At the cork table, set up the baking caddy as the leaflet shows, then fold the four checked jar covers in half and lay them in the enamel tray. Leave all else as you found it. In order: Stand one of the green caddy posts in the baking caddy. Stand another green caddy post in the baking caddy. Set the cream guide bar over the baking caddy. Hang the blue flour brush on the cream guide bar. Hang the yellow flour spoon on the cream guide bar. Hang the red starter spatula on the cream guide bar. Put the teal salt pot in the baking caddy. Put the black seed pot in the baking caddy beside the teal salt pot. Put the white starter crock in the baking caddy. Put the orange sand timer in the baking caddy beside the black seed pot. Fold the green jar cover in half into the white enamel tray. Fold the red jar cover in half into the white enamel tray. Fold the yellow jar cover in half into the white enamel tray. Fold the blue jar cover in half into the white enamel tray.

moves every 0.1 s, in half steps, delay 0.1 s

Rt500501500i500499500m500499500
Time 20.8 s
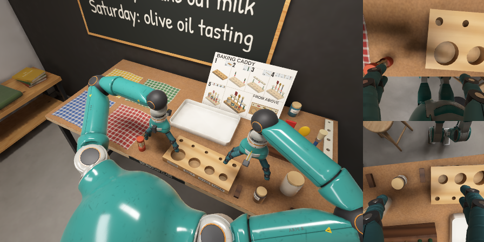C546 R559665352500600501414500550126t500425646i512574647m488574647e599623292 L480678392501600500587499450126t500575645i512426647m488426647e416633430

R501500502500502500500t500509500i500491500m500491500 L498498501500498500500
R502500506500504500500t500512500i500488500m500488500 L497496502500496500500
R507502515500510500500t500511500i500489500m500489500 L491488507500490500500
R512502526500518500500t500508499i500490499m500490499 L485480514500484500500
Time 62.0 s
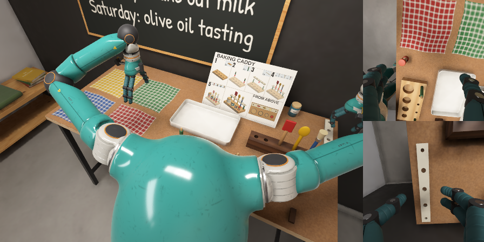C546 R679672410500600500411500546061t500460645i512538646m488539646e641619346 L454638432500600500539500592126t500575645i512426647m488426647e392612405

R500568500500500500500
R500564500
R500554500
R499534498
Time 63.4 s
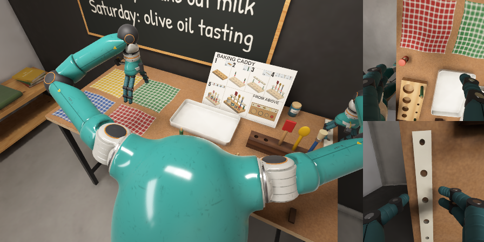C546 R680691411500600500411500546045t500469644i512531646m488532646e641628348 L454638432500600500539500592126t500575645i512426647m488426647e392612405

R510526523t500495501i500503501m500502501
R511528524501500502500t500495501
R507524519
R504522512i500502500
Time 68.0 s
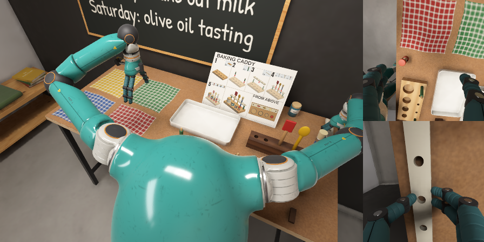C546 R682700417499600501411499546025t500479645i512521647m488521647e636635358 L454638432500600500539500592126t500575645i512426647m488426647e392612405

Rt500503500i500497500
Rt500504499i500497499m500497499
Ri500496499
Ri500497499
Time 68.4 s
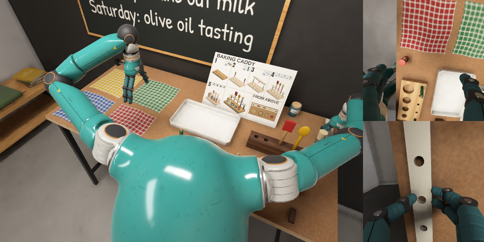C546 R682700417499600501411499546025t500480645i512521647m488522647e636635358 L454638432500600500539500592126t500575645i512426647m488426647e392612405

R500506500t500502500i500498500m500499500
Rt500500501i500500501m500500501
Rt500498500i500502500m500502500
Rt500496500i500503499m500502499
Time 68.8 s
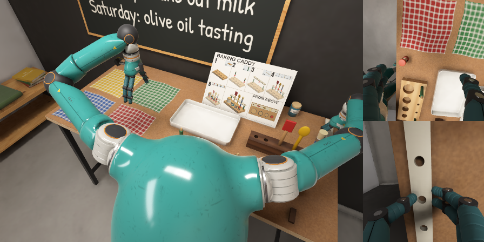C546 R682700417500600501411499546026t500480645i512523648m488523647e636635358 L454638432500600500539500592126t500575645i512426647m488426647e392612405

Rt500495500i500504499m500504499
Rt500489501i500508500m500508500
R500504500t500484502i500509500m500509500
Rt500482502
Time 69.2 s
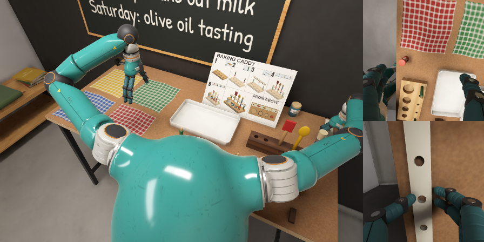C546 R681700417499600501411499546040t500472644i512529647m488529647e636636358 L454638432500600500539500592126t500575645i512426647m488426647e392612405

Rt500487501
Rt500498500i500501500
Rt500503500
Rt500505500
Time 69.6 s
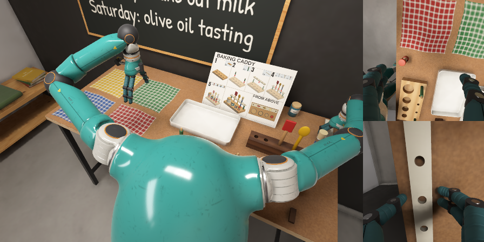C546 R682701417499600501411499546053t500463645i512533647m488533646e636636358 L454638432500600500539500592126t500575645i512426647m488426647e392612405

hold
hold
hold
R500494500t500496500i500504500m500504500
R500488500t500495500i500505500m500505500
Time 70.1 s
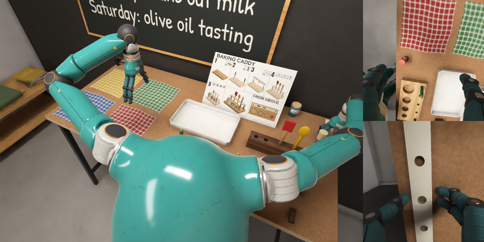C546 R682700417499600501411499546051t500465646i512533647m488534646e636636358 L454638432500600500539500592126t500575645i512426647m488426647e392612405

R500480500499500498500
R500478500
R500480500
R498486501
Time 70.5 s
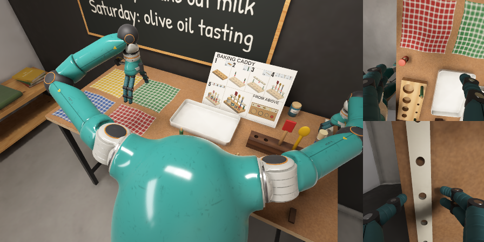C546 R682696417500600500411500546059t500461646i512538647m488538646e636633357 L454638432500600500539500592126t500575645i512426647m488426647e392612405

R500492500
hold
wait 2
Rt500498501i500502501m500502501
Rt500489502i500511502m500511502
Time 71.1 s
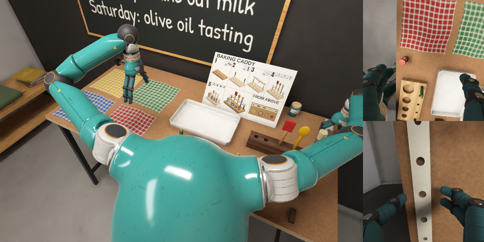C546 R682695417500600500411500546061t500461646i512538647m488538647e637633357 L454638432500600500539500592126t500575645i512426647m488426647e392612405

Rt500477503i500519502m500523502
Rt500472501i500529500m500526501
Rt500477498i500527498m500525498
Rt500486497m500516497
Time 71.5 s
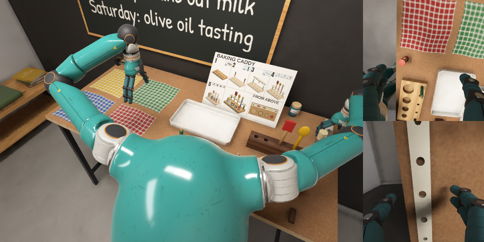C546 R682695417500600500411500546116t500433648i512566649m488565649e637633357 L454638432500600500539500592126t500575645i512426647m488426647e392612405

Rt500491497m500509498
hold
Rt500498500
Rt500512500i500492500m500491500
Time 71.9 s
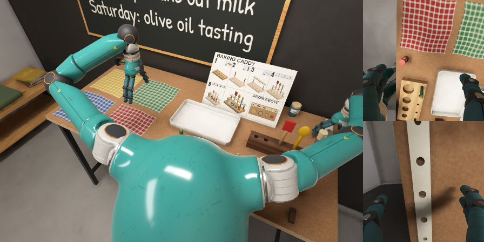C546 R682695417500600500411500546126t500424645i512574647m488574647e637633357 L454638432500600500539500592126t500575645i512426647m488426647e392612405

Ri500488500m500488500
Rt500511499m500489499
Rt500507499i500490499m500490499
Rt500506500i500490500m500489500
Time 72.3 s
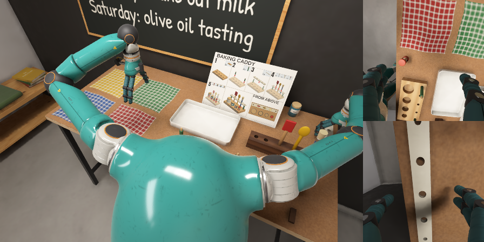C546 R682695417500600500411500546105t500438645i512561647m488560646e637633357 L454638432500600500539500592126t500575645i512426647m488426647e392612405

Rt500506500i500489499m500488500
Rt500506500i500489500m500487500
Rt500507500i500489498m500488496
Rt500507500i500488493m500488491
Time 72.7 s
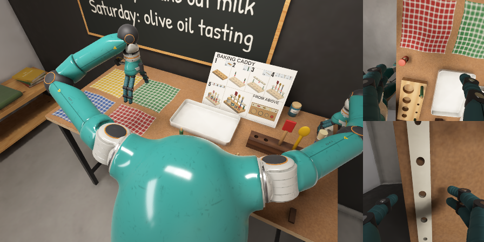C546 R682695417500600500411500546083t500446646i512547646m488545646e637633357 L454638432500600500539500592126t500575645i512426647m488426647e392612405

Rt500508500i500487488m500487485
Rt500508497i500489486m500495493
Rt500509494i500496493m500496493
Rt500509490i500498495
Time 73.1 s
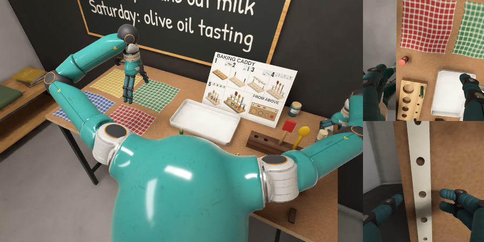C546 R682695417500600500411500546060t500456643i512533633m488534634e637633357 L454638432500600500539500592126t500575645i512426647m488426647e392612405

Rt500509490
Rt500504493
Rt500503495
Rt500502496
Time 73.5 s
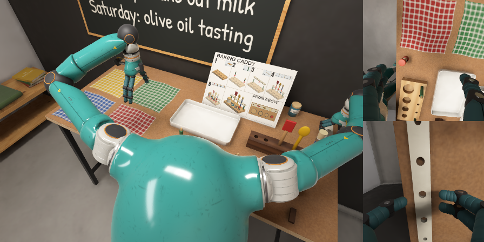C546 R682695417500600500411500546050t500465633i512532631m488532631e637633357 L454638432500600500539500592126t500575645i512426647m488426647e392612405

Rt500502501i500498499m500498499
Rt500499502i500500501m500500499
Rt500501500i500499500
Rt500501497i500501500m500501500
hold
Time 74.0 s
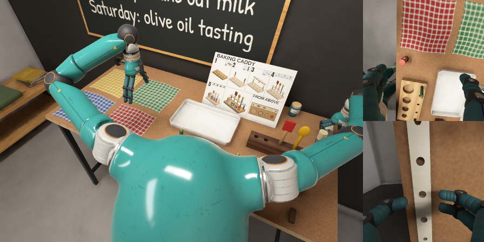C546 R682695417500600500411500546048t500467630i512532630m488532630e637633357 L454638432500600500539500592126t500575645i512426647m488426647e392612405

hold
R501506502
R502512503
R502518503499500498500
R505520504
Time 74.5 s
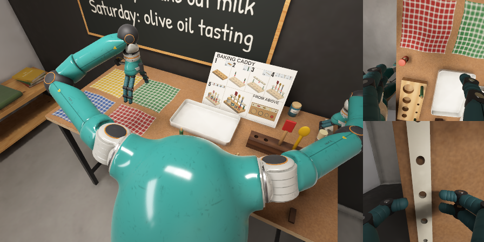C546 R682697417500600500411500546048t500467630i512532630m488532630e636634359 L454638432500600500539500592126t500575645i512426647m488426647e392612405

R505522504
R504520502
R501520502
R501516502
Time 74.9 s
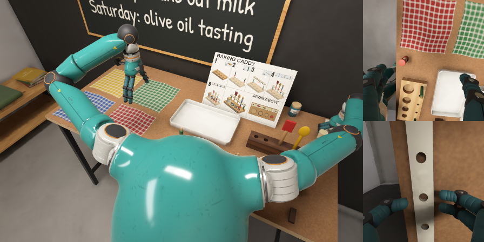C546 R683702418500600500411500546048t500467630i512532630m488532630e634637362 L454638432500600500539500592126t500575645i512426647m488426647e392612405

R500514500
R500514500
R500512500
R500508500
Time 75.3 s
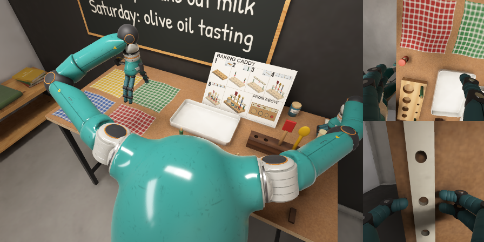C546 R683705418500600500411500546048t500467630i512532630m488532630e633638363 L454638432500600500539500592126t500575645i512426647m488426647e392612405

R500504500
hold
hold
R500502500
R500504500t500503500i500496500m500496500
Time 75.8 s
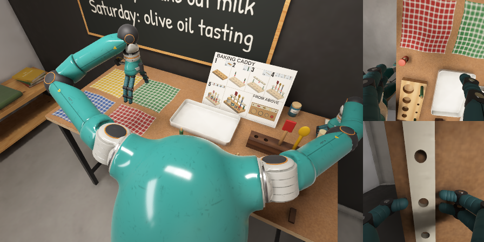C546 R683705418500600500411500546048t500467630i512532630m488532630e633639363 L454638432500600500539500592126t500575645i512426647m488426647e392612405

Rt500504500i500495500m500495500
hold
Rt500506499i500495500m500495500
Ri500495500m500495500
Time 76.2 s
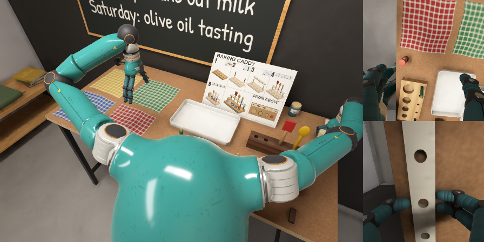C546 R683706418500600500411500546039t500471630i512527630m488527630e633639363 L454638432500600500539500592126t500575645i512426647m488426647e392612405

Rt500504500i500495500m500495500
Rt500499500i500500501m500500501
Rt500502499i500498499m500498499
Rt500505497i500496498m500496498
Rt500507497i500494498m500494498
Ri500495498m500495498
Rt500508498i500493498m500493498
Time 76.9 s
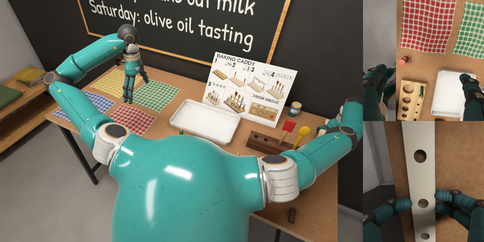C546 R683706418500600500411500546033t500474629i512524630m488524630e633639363 L454638432500600500539500592126t500575645i512426647m488426647e392612405

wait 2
R500496500
R500494500
R500490500
R500486500
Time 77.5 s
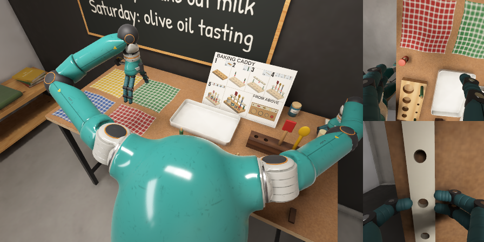C546 R683705418500600500411500546033t500474630i512524630m488524630e633638362 L454638432500600500539500592126t500575645i512426647m488426647e392612405

R500484500
R500482500
R501484502
R501486502
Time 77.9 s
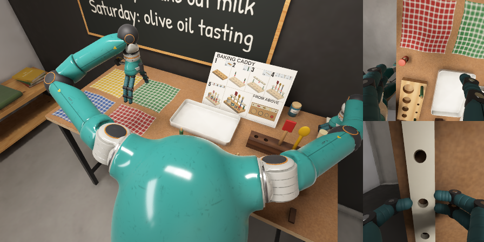C546 R683701418500600500411500546033t500474630i512524630m488524630e634637362 L454638432500600500539500592126t500575645i512426647m488426647e392612405

R500488500
R500490500
hold
hold
